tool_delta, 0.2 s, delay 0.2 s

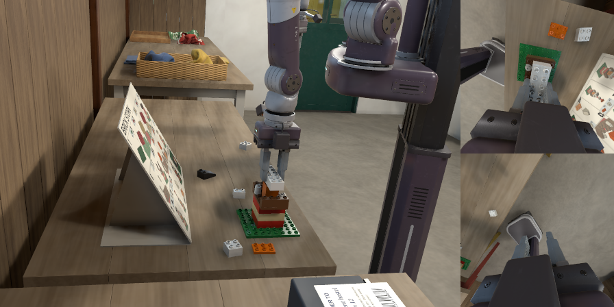R 248 202 1655, 0 100 0, 54 0 84, 37. L 126 395 934, -1 100 0, -99 -1 -17, 30. Base. Camera 525, 2 35 94, 100 -7 0

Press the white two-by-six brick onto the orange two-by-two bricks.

R500500500500500500500 L500500506500500500470 B500500500
